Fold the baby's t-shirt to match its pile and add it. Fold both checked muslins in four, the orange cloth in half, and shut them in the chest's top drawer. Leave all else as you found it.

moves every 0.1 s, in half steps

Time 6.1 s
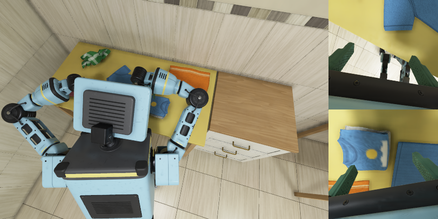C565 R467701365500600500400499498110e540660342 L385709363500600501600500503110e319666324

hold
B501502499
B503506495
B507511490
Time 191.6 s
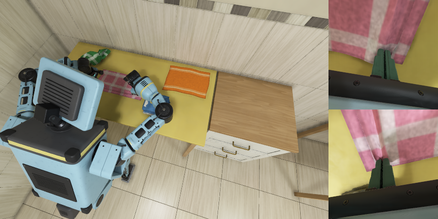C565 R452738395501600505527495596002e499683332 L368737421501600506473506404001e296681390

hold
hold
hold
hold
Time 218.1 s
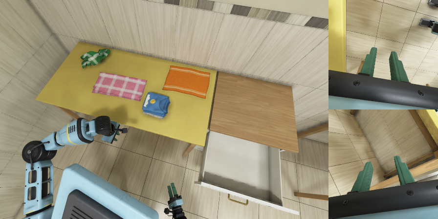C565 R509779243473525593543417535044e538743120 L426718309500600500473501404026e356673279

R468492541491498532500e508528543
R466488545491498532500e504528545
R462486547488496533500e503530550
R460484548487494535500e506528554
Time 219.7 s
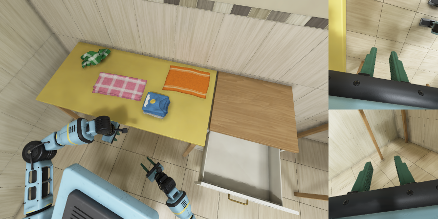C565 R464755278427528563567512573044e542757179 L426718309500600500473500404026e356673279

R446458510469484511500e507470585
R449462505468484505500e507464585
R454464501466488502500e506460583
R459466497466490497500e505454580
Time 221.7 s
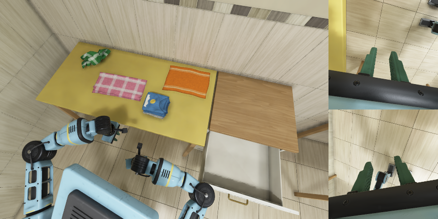C565 R454728275469594517594528518044e541691236 L426718309500600500473500404026e356673279

R531476501496522481500e493442503
R529476500498522482500e492448502
R528478501499522480500e489454502
R526480500499520483500e487454501
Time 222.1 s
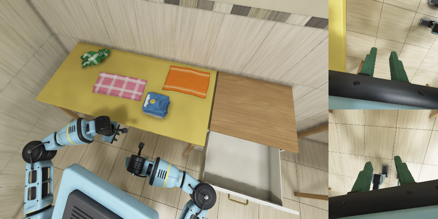C565 R461723275486597518599514501044e539679237 L427718309500600500473501404026e356673279

R523480501500518486500e492460497
R522480500500516486500e492462497
R519482500500514488500e492468497
R516484501501512491500e495476497
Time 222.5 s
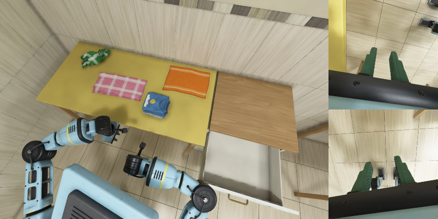C565 R465719275499598519599503489044e537671236 L426718309500600500473501404026e356673279

R514488500501510491500e498480496
R512490500502508494500e498482496
R507492500500506496500
R506496499499504497500
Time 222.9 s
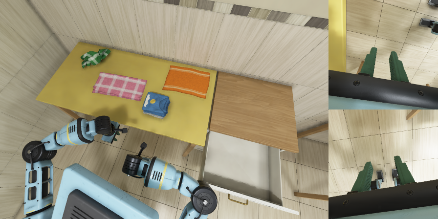C565 R468717275505598520598499482044e537667236 L426718309500600500473501404026e356673279

hold
R500500500
hold
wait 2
B502501500
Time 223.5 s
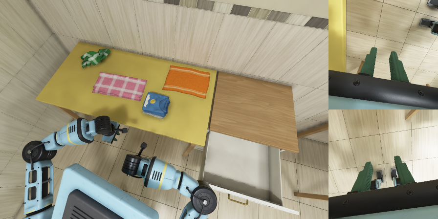C565 R468717275505598520598498482044e536667236 L426718309500600500473501404026e356673279

B506504500
B511509500
B516513500
B521516500
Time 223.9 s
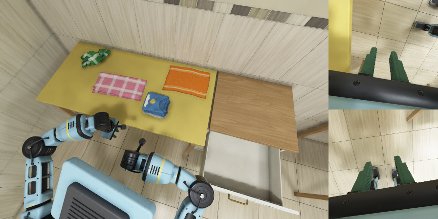C565 R465716281505598520598498482044e534667241 L424718315500600501473501404026e353673284

B525519500
B529523500
B533526500
B536528499
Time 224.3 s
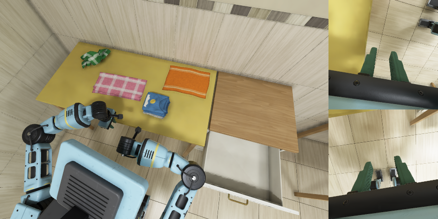C565 R459716297505598520598498482044e528667255 L417718331500600501473501404026e347673299

B539530499
B542533500
B544535500
B547536500
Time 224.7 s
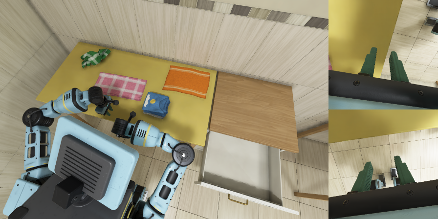C565 R450716319505598520598498482044e519667277 L408718353500600501473501404026e339673321

B548537500
B549538500
B548538499
B548538499
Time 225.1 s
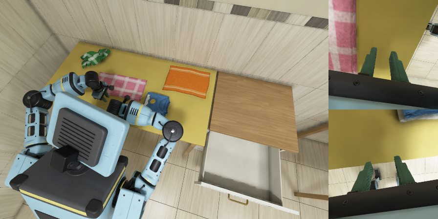C565 R440717344506598520598498481044e509667302 L398718378500600500473501404026e328673346

B548537500
B548537500
B546536500
B543534500
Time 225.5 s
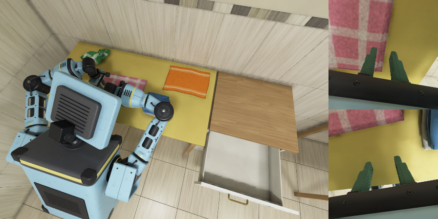C565 R429717369506598520598498481044e499667326 L388718403500600500473500404026e318673370

B540531500
B538529500
B535527500
B531524499
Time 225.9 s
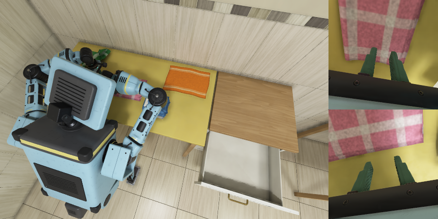C565 R422717388506598520598498481044e491667346 L380718422500600500473500404026e310673390

B526520499
B522517500
B518514500
B513511500
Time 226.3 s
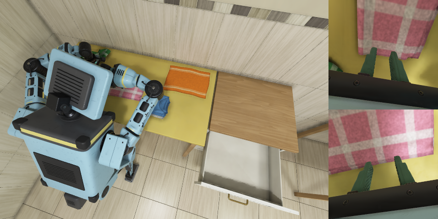C565 R417717398506598520598498481044e486667358 L376718432500600500473500404026e305673402

B508507500
hold
hold
hold
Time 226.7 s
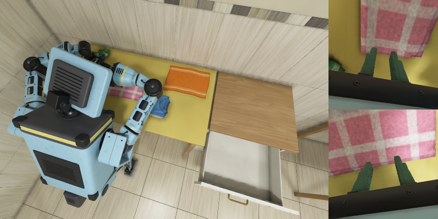C565 R417717400506598520598498481044e485667360 L375718434500600500473501404026e304673405

hold
hold
hold
hold
R492504497 L518500512500516500503
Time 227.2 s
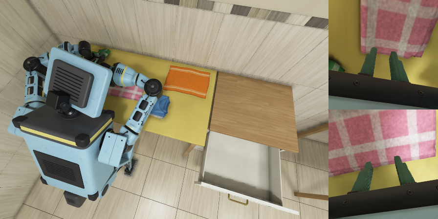C565 R417717400506598520598498481044e485667360 L375718434500600500473501404026e304673405

R486508496503500499500 L535502523498530499505
R484512495 L541502524497534501500
R486510496503502499503 L540502523497536501503
R485510497506502499500 L540504523498536499500
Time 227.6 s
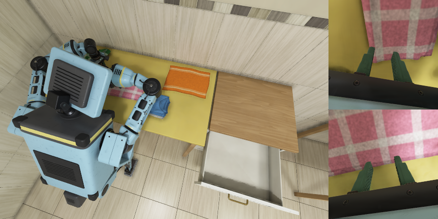C565 R414719399506597521598498481046e483668361 L384718439500600498450499414034e315674406

R485512497 L538504522498534499503
R486512496503500499500 L537504517498536499500
R488512497503500499500 L536504514498536499503
R489514498503500499500 L536504511498534499500e543498499
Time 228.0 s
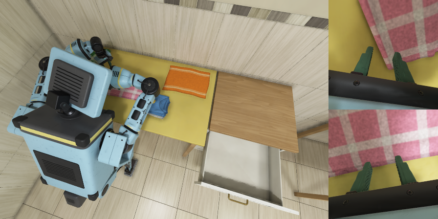C565 R411721398507597524598498480047e480668363 L392719443500600497428497430040e326676407

R491514499503500499500 L533504507498534499500e543496497
R491514499503502499500 L531504503498536499500
R491512499503502499500 L529506502498536499504
R493514500 L530508498498534499500
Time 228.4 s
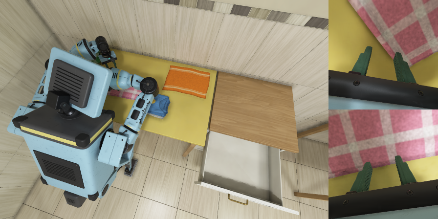C565 R409724398508596526598498479047e479669364 L399720444499600495412497452044e334676406

R494516501 L529510492498534499500
R494516501 L527512491499536497500
R493516500 L527518491499536497500
R493516500 L527524491498534499500
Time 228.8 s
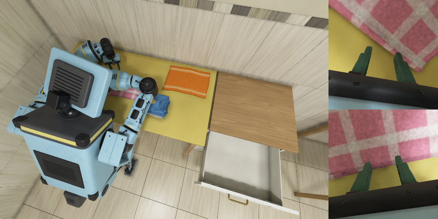C565 R407728398508596526598498479047e478671365 L405723442499600494403497478044e341678405

R494516501 L527528491498534499503
R497518501 L525530490499534497500
R497518501 L525532487499536497500e515514495
R497518501 L525534487499536497500e519512496
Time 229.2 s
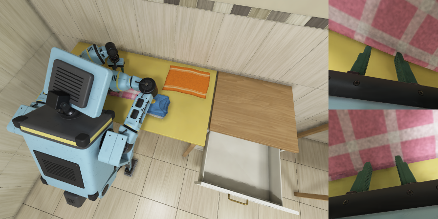C565 R406732398508596526598498479047e477673366 L411730440498600494400498505047e346682404

R497518501 L525534487499532497500e519516496
R498512499 L514522493498520499500e512510496
R500504500 L504506498
hold
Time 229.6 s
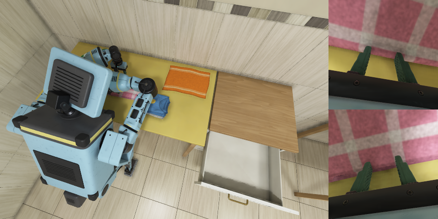C565 R406734398508596526598498479047e476675366 L414734439498600493402499520047e348684404

hold
R499512502 L503512499
R498526503 L505524496
R499528502 L504526498
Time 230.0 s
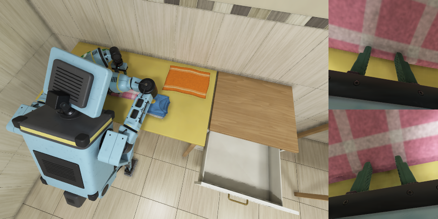C565 R406737398508596526598498479047e476676367 L415737438498600493402499520047e349685404

R500520500 L501520498
R498514499 L501516498
R498510499 L500510500
R500506500
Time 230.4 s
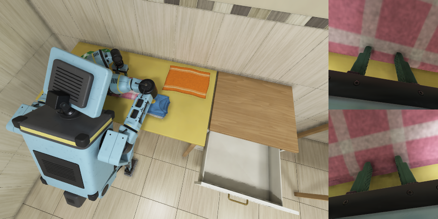C565 R406740398508596527598498479047e476678367 L415740438498600493402499520047e349687404

L500506500
R500506500
hold
R500506500500500500494 L499506502500500500493
hold
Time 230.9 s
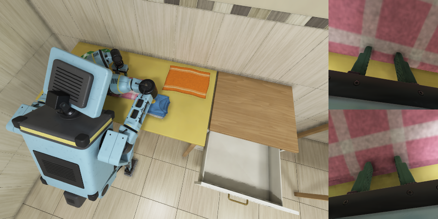C565 R405740398507596527598499479041e476678367 L415740438498600494402500520040e348687404

hold
hold
R502506501498500499493 L499506502499500502493
hold
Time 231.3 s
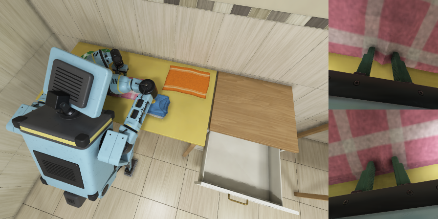C565 R405740399507596527598499479034e476678367 L415740438498600494402500520034e349687404

hold
hold
R503506499498500499493 L500506500500500500493
hold
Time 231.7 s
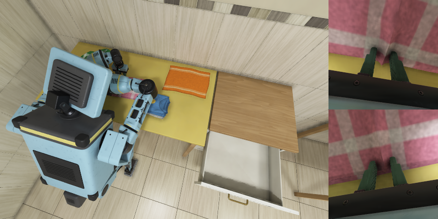C565 R405740399507596527598499479027e476678367 L415740438498600494402500520027e349687404

hold
hold
R503506499501500498493 L499506502499500502493
hold
R503506499498500499500
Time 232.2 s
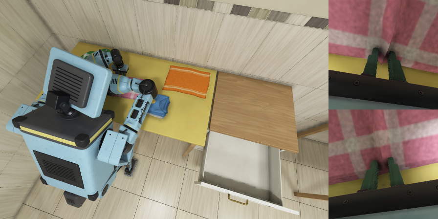C565 R405740398507596528598499479021e476678367 L415740438498600494402499520020e349687404

hold
hold
R502506501498500499492 L500506500500500500493
hold
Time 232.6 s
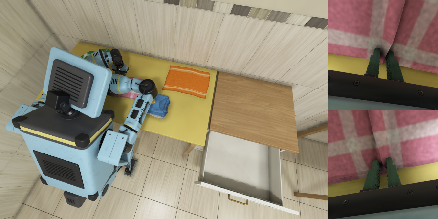C565 R406740399507596527598498479013e476678367 L415740438498600494402500521013e349687404

R500506500
hold
R500506500500500500493 L497506501499500502493
R500506500500500500493 L497506501499500502493
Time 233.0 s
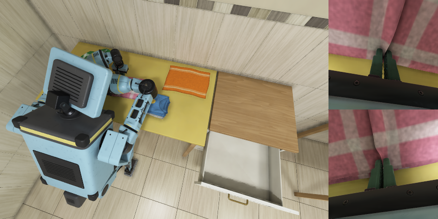C565 R406740399507596527598498479004e476678367 L415740438498600494402499521005e349687404

hold
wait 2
L500506500500500500490
hold
hold
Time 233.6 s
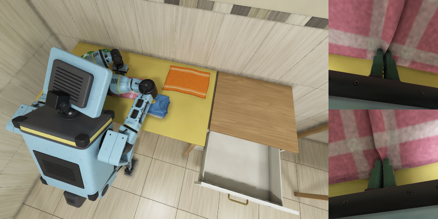C565 R406740399507596527598498479004e476678367 L415740438498600494402499521004e348687404

hold
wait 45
R500490500 L499490502
R500476500 L499476502
R500468500500500500495 L500466500
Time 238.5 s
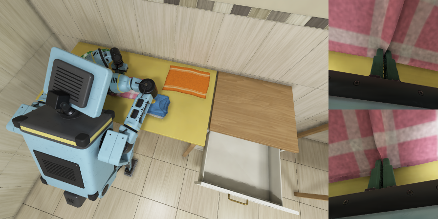C565 R405737399507596527598498480003e476677367 L415737438498600494402499520004e348686404

R500466500e500474496 L500464500e499490497
R500466500 L500466500e504480498
R500466500 L500468500e502476497
R500466500 L500464500e502478497
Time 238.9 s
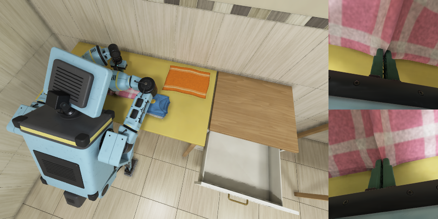C565 R405729398507596527598498480002e476672366 L415729438498600494402499520004e349682403

R500466500 L500466500e507480497
R500466500 L500466500
R500468500 L500470500
R500480500 L499480502
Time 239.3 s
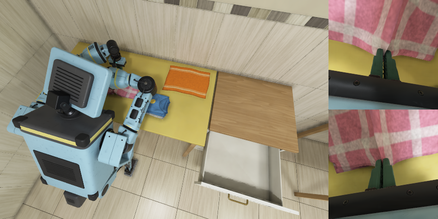C565 R405722398507596527598498480002e476668365 L415722438498600494402499521004e350678403

hold
L500500500
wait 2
R500516500 L500516500
R500530500 L500530500
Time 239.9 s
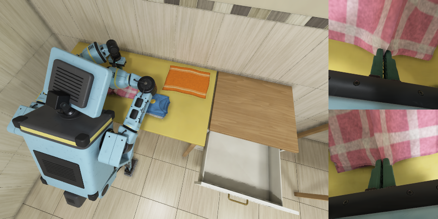C565 R406723398507596527598498480002e476669365 L415723438498600494402499520004e350678403

R500534500 L499536502
R500532500 L500532500
R500532500 L501530498
R500528500 L500528500
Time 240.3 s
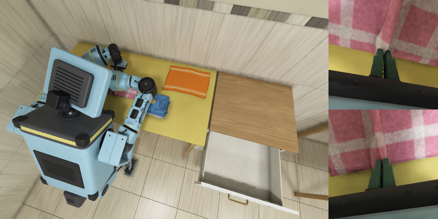C565 R406731398507596527598498480002e476673366 L415730438498600494402499520004e349682403

R500522500 L500522500
R500516500500500500532 L500516500
R500508500
L500502500
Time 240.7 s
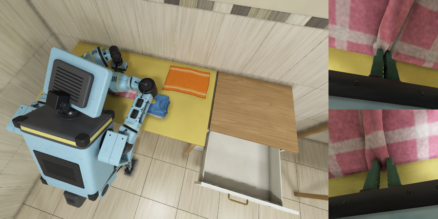C565 R406734398507596527598498479021e476675366 L415734438498600494402499520004e349684404

hold
R500500500500500500528
R500502500
R501508503
